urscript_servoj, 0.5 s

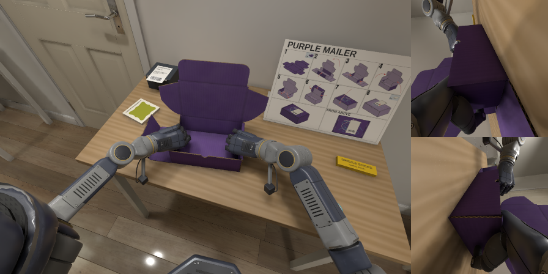R joints 38 27 -67 90 53 -47 -84, 535 -7 806, 67 13 -73, -6 99 12, 8, tips 15 24 107, 21 48 108, 5 46 113, -10 46 111, -28 57 109. L joints 89 41 -105 97 92 -24 -119, 531 198 820, 86 2 -52, -13 98 -17, 0, tips 17 -37 107, 20 -50 108, 7 -45 63, -10 -43 56, -22 -42 51. Torso joints 531. Base. Head 12 52. Camera 101 16 1386, 60 13 -79, 21 -98 0
servoj([0.6654, 0.4676, -1.1622, 1.5742, 0.9286, -0.8220, -1.4656]) # right
rq_move(233) # right
set_thumb([0.015, 0.024, 0.107]) # right
set_index([0.021, 0.048, 0.108]) # right
set_middle([0.005, 0.046, 0.113]) # right
set_ring([-0.010, 0.046, 0.111]) # right
set_little([-0.028, 0.057, 0.109]) # right
servoj([1.5462, 0.7109, -1.8340, 1.6926, 1.6097, -0.4112, -2.0694]) # left
rq_move(255) # left
set_thumb([0.017, -0.037, 0.107]) # left
set_index([0.020, -0.050, 0.108]) # left
set_middle([0.007, -0.045, 0.063]) # left
set_ring([-0.010, -0.043, 0.056]) # left
set_little([-0.022, -0.042, 0.051]) # left
set_torso([0.531])
set_base([0.000, 0.000, 0.0000])
set_head([0.2099, 0.9060])

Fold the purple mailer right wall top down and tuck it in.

servoj([0.6418, 0.4373, -1.1665, 1.5628, 0.8107, -0.7886, -1.4091]) # right
rq_move(255) # right
set_thumb([0.018, 0.026, 0.106]) # right
set_middle([0.006, 0.039, 0.108]) # right
set_ring([-0.010, 0.041, 0.108]) # right
servoj([1.5651, 0.6764, -1.8365, 1.6809, 1.6490, -0.4205, -2.1563]) # left
rq_move(254) # left
set_thumb([0.024, -0.056, 0.096]) # left
set_index([0.024, -0.031, 0.088]) # left
set_ring([-0.010, -0.042, 0.056]) # left
set_little([-0.021, -0.041, 0.051]) # left
set_torso([0.529])
set_base([0.000, 0.000, -0.0004])
